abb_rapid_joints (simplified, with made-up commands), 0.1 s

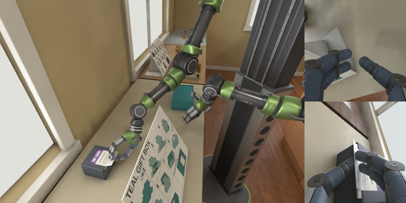R joints -20 21 48 36 -44 -9, 680 59 935, 83 43 -36, 51 -34 79, 0, tips 0 -4 145, 12 7 146, -12 11 147. L joints -51 -26 121 17 -83 63, 286 -5 988, 56 -15 -82, -80 -36 -48, 11, tips 0 15 145, 12 -14 146, -12 -14 146. Torso joints 823. Base. Camera 644 561 1554, -24 -79 -57, -95 31 -3
T_ROB_R: MoveAbsJ [-19.7,21.1,47.9,36.2,-43.9,-8.8], v10, fine, tool0;
T_ROB_R: g_MoveTo 0.0;
T_ROB_R: Set_thumb [0.0,-4.2,144.8];
T_ROB_R: Set_index [11.5,7.5,146.2];
T_ROB_R: Set_middle [-11.5,11.3,147.0];
T_ROB_L: MoveAbsJ [-51.0,-25.5,120.9,16.7,-82.9,63.0], v10, fine, tool0;
T_ROB_L: g_MoveTo 11.3;
T_ROB_L: Set_thumb [0.0,14.7,145.2];
T_ROB_L: Set_index [11.5,-13.8,146.4];
T_ROB_L: Set_middle [-11.5,-13.6,146.4];
Set_torso [823.2];
Set_base [0.0,0.0,0.0];

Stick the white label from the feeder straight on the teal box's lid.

T_ROB_R: MoveAbsJ [-19.5,19.5,54.1,33.8,-47.7,-5.4], v300, fine, tool0;
T_ROB_R: g_MoveTo 0.2;
T_ROB_R: Set_thumb [0.0,1.8,141.8];
T_ROB_R: Set_index [11.5,0.9,143.5];
T_ROB_R: Set_middle [-11.5,4.4,144.0];
T_ROB_L: MoveAbsJ [-51.1,-25.6,121.0,16.6,-82.9,63.1], v10, fine, tool0;
T_ROB_L: g_MoveTo 11.7;
T_ROB_L: Set_thumb [0.0,15.0,145.2];
T_ROB_L: Set_index [11.5,-14.2,146.6];
T_ROB_L: Set_middle [-11.5,-14.0,146.5];
Set_base [0.2,0.1,0.0];
